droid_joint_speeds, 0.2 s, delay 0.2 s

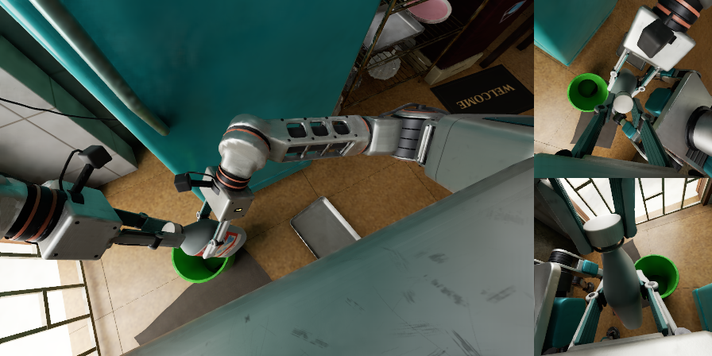R joints 82 21 -72 113 -131 82 -43, 420 87 534, -33 60 -73, 95 19 -27, 50. L joints 103 52 -72 138 -120 92 -6, 440 127 633, -18 -40 -90, -83 -43 36, 33. Torso joints 41. Camera 315 -22 1061, 33 -15 -93, -40 -92 0

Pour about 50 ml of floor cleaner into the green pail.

[0.00, 0.00, 0.00, 0.00, 0.00, 0.00, 0.00, 0.71, -0.23, -0.08, 0.26, -0.01, -0.15, 0.24, 1.83, 0.83, 0.000]
